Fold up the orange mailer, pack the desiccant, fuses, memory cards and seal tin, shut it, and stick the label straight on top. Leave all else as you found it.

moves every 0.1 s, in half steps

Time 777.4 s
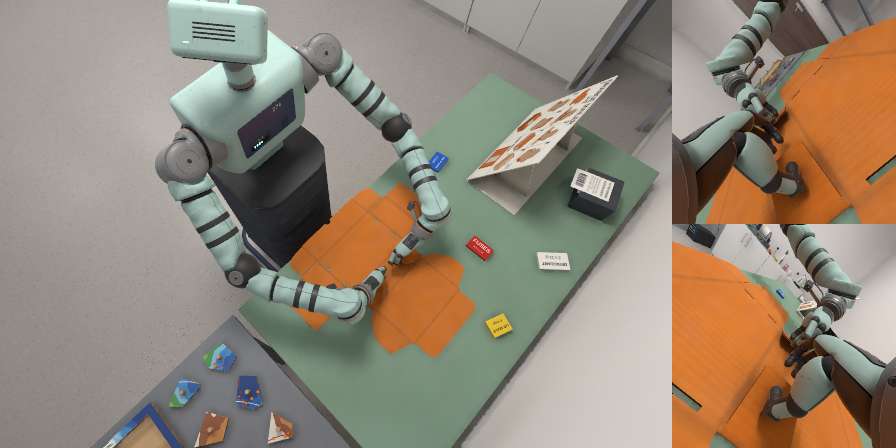C565 R517780330516597516568477570019t513517591i514561591m505537563e427734326 L535780348485597484568523570020t514483591i514439592m505463563e535734437

R493446502494500503500 L496446507503500497500
R484442499497500503500 L499442516504500496500t500499500e526472516
R476440497499500504500t501501499 L501442525e530472524
R455450502496500504500 L497450545504500498500e529482542
R431464511496500504500 L487464569506500497500
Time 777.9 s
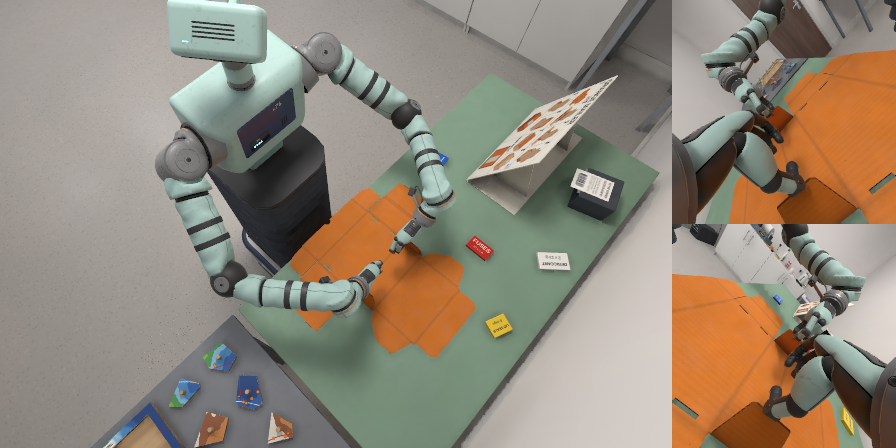C565 R511766330513599512569483570019t514517591i514561591m505537563e420728318 L535766354488598487568518571019t514483591i514439592m505463563e543728446

R412484520497498506500 L476482586506500497500
R401500526497498506500 L471500598506502497500
R397512528496500504500 L470512602506502497500
R398518526499500504500 L470518602504500498500
R402528525499498504500 L471528598504500498500
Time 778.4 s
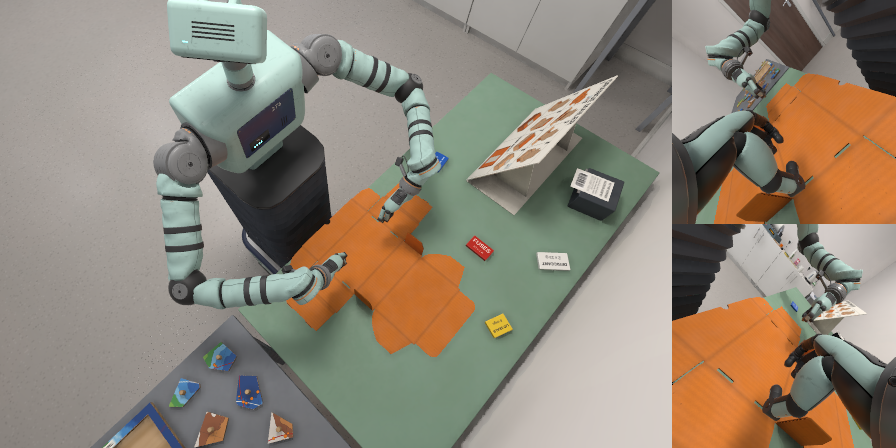C565 R485766336509599508570488571019t514517590i514561591m505537563e394728315 L528766380493599491569512572019t514483591i514439592m505463563e546728471

R405540525 L472540593
R408550525 L472550591
R415554523 L473554584
R432554519 L479552568
R450550514 L484550550
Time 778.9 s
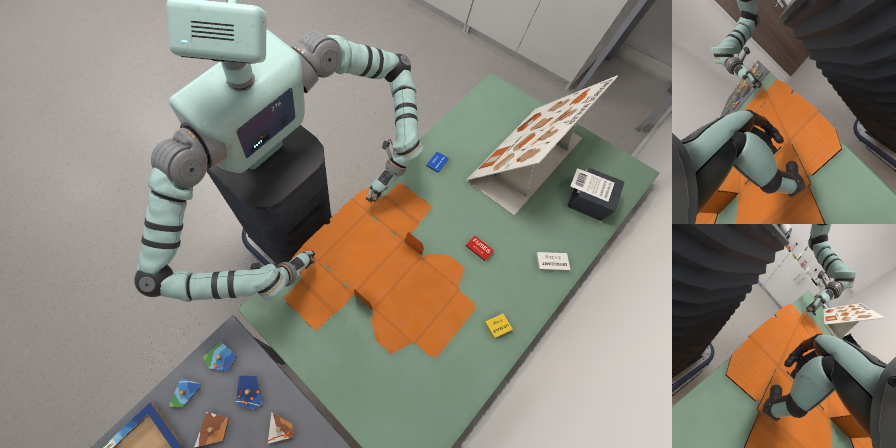C565 R463778342508599507569489571019t514517590i514561591m505537563e372731321 L521778401493599491569511572019t514483591i514439592m505463563e538730493

R472540507 L491542527
R492530503 L498530509
R503516506 L496516496
R508504510 L490504491
R508498510 L488500492
